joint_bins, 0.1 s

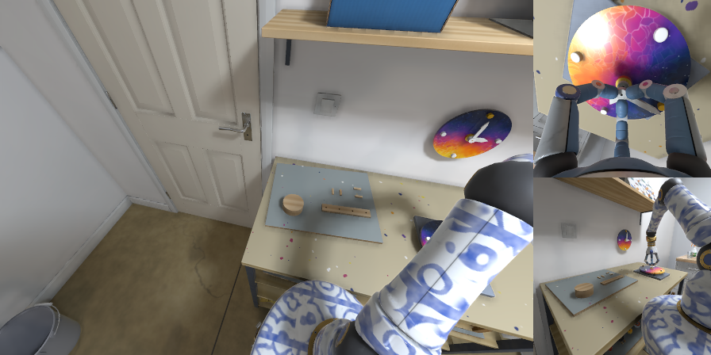R joints 27 40 -20 84 6 60 -44, 438 -360 75, -12 -7 -99, 99 -3 -11, 13, tips 0 -15 133, 12 7 132, -12 7 133. Torso joints 523. Base. Camera 17 171 686, 65 17 -74, 25 -97 0

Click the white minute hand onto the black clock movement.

128 128 128 128 128 127 128 0 128 128 128 128 128 128 128 128 128 128 128 128 128
